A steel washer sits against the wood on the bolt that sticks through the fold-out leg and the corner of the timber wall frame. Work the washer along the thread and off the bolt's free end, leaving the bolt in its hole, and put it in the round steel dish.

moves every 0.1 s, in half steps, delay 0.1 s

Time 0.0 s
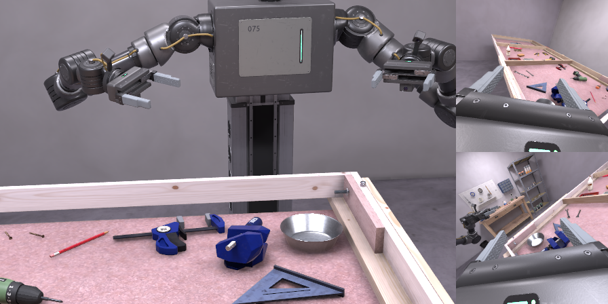C520 R463611653585507447447520417110e383633744 L601608652459507409409503541110e666648739

hold
R508504501499498502500
R521510502500496504500
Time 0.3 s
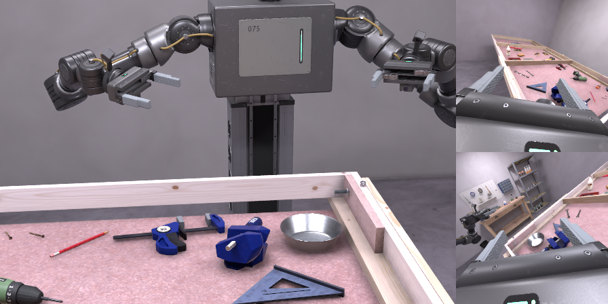C520 R463612653585507448447520417110e383633744 L601608652459507409409503541110e666648739

R540520504501494509500
R560532506501490513491
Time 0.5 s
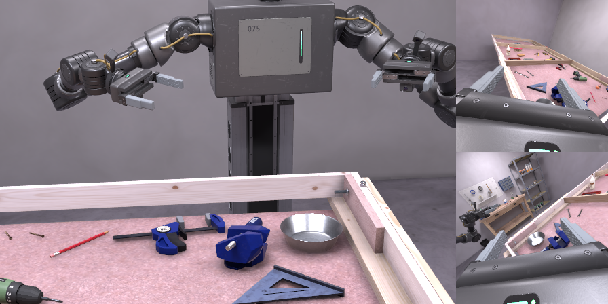C520 R466613653586509449448519417110e383633743 L601608652459507409409503541110e666649739

R580542510501486518500
R595550512500482522486
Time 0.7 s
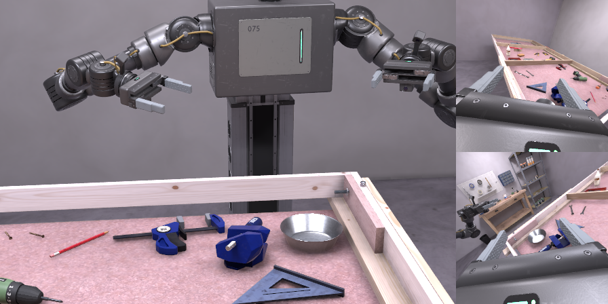C520 R472616654587513452451517415101e384632739 L601608652459507409409503541110e666649739

R601556513499482523500
R606558512501480524492
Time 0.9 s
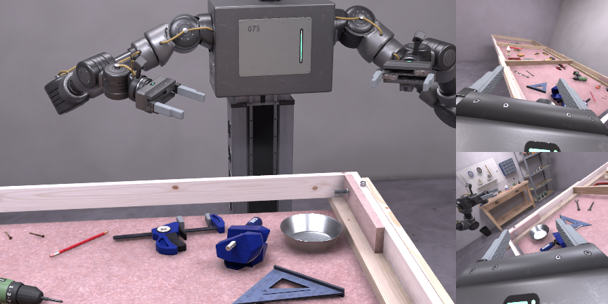C520 R482622655589520458455513412094e386633733 L601608652460507409409503541110e666649739

R605558514501480524500
R601556513501480524492
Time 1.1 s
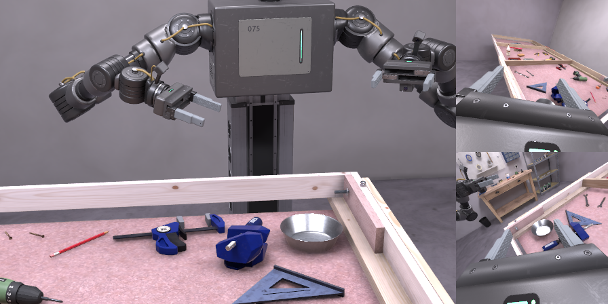C520 R493628656589527464461509409086e391635724 L601608652460507409409503541110e666649739

R601558513501482524500
R601558513501482524492
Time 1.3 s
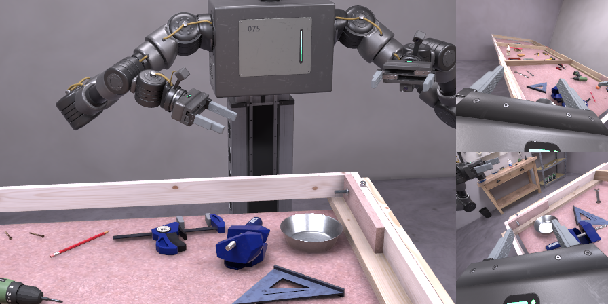C520 R504634658589535470466506406078e398638715 L601608652460507409409503541110e666648739

R599558512501482524500
R601560513501480524491
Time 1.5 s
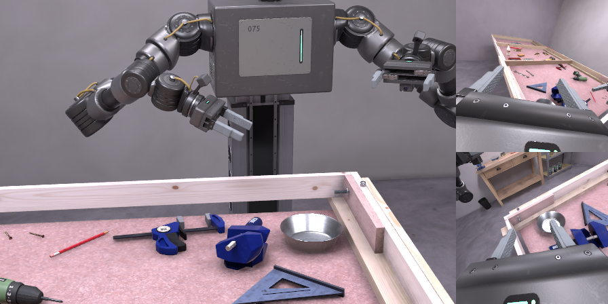C520 R514640659587542476472504404070e406640707 L601608652460507409409503541110e666648739

R599560512501480524500
R599562514501480524492
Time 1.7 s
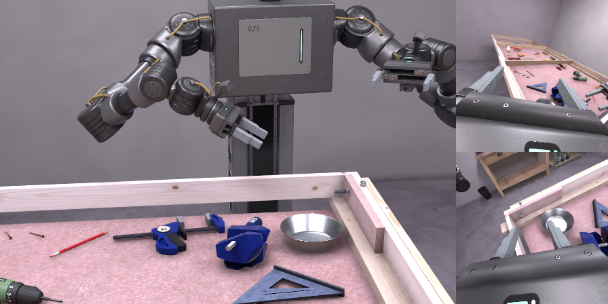C520 R524646660585549482479502402061e416641699 L601608652460507409409503541110e666648739

R597562513501482524500e599492440
R597564513501482524492e598484444
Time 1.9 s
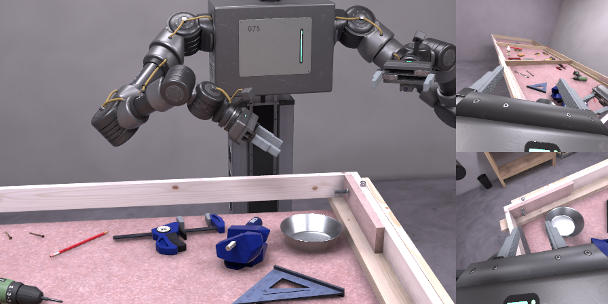C520 R534652661582556488486501401053e426641692 L601608652460507409409503541110e666648739

R595564512501482524500e600480449
R591564511501482524492e598472455
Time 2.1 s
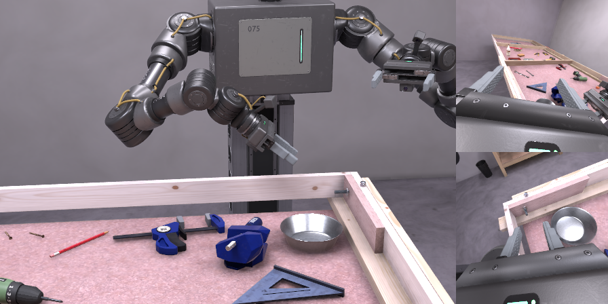C520 R544659662577563494492500400045e436640686 L601608652460507409409503541110e666649739

R587564511501482522500e598474464
R581564509500484522500
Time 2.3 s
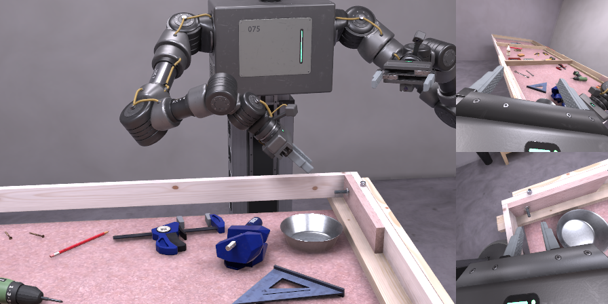C520 R554665663572569499499500400037e446637681 L601608652460507409409503541110e666648739

R569558507499488517500
R554546506500492511500
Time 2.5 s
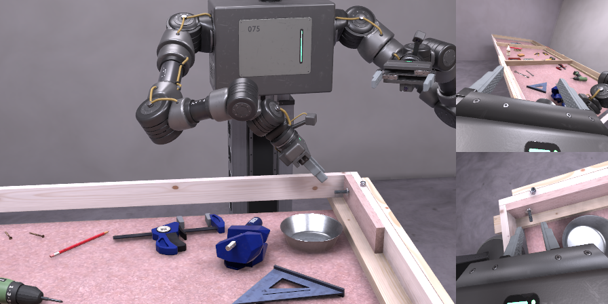C520 R562672664567575503504500400037e457635678 L601608652460507409409503541110e666649739

R537534505
R525522502
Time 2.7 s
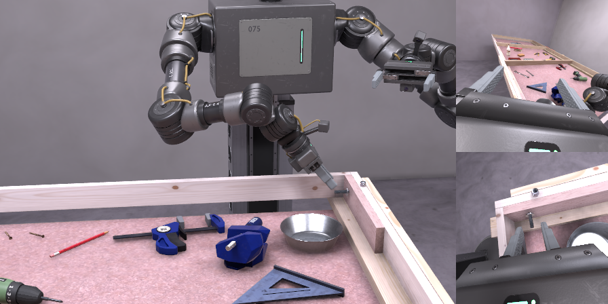C520 R567677665564577505507500400037e464635678 L601608652459507409409503541110e666648739

R513512501
R506504501
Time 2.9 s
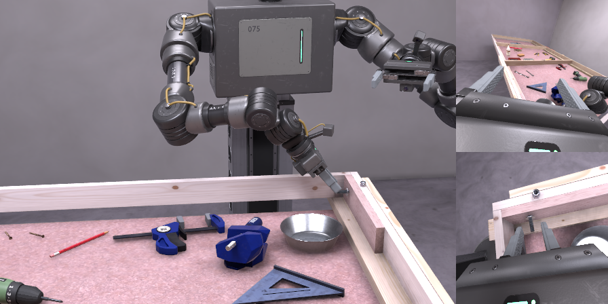C520 R569679665564577505507500400037e467636678 L601608652459507409409503541110e666648739

hold
hold
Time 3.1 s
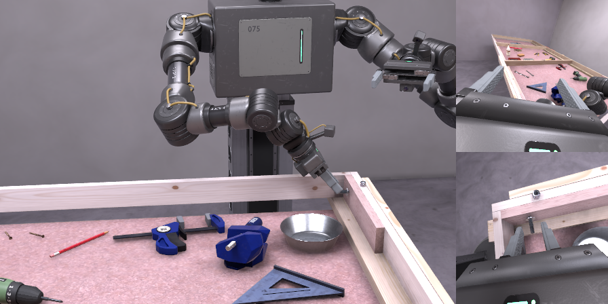C520 R570679665564577505507500400037e468637678 L601608652459507409409503541110e666649739

R500500500500500500496
R502504501
R506510501
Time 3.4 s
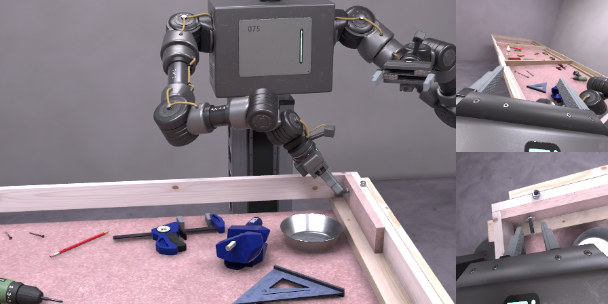C520 R570679665564577505507500400037e468637678 L601608652459507409409503541110e666649739

R513516501
R518520503
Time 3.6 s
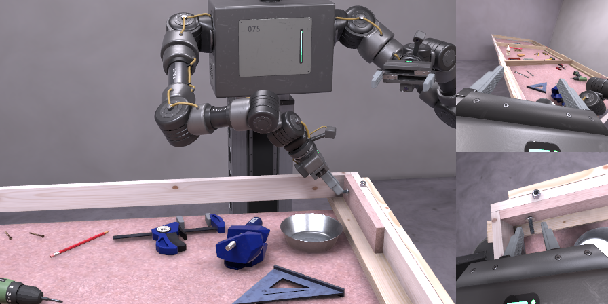C520 R571680665564577505507500400037e468637678 L601608652459507409409503541110e666649739

R518518503500500500497
R516514503
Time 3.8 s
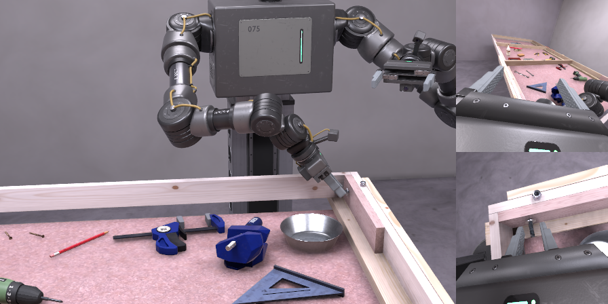C520 R573682665564577505507500400030e470638679 L601608652459507409409503541110e666649739

R513508501
R508504501
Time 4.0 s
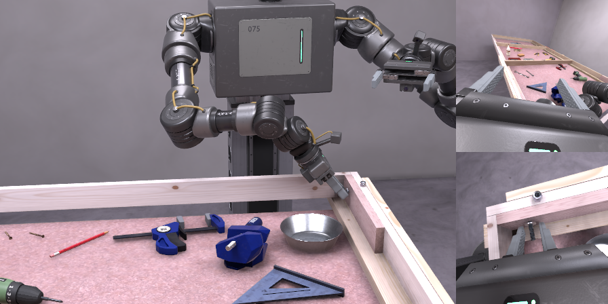C520 R574684666564577505507500400030e471639679 L601608652459507409409503541110e666649739

hold
hold
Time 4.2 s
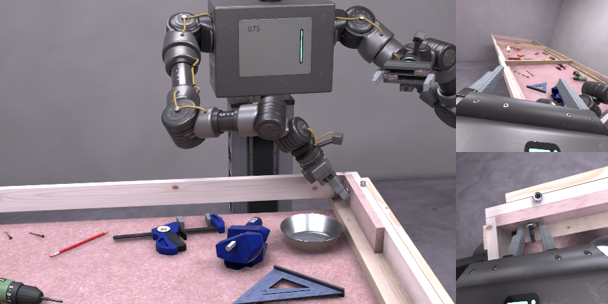C520 R575684666564577505507500400030e472639679 L601608652459507409409503541110e666649739

R500498500500500500496
hold
hold
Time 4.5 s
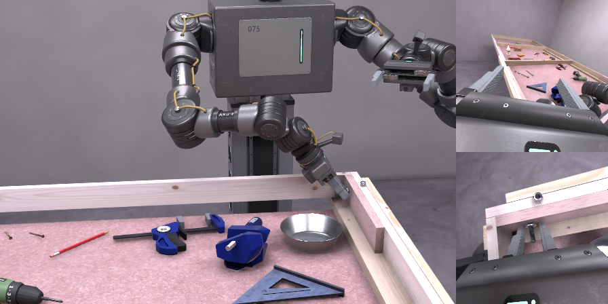C520 R575684666564577505507500400030e472639679 L601608652459507409409503541110e666649739

R500500500500500500496
hold
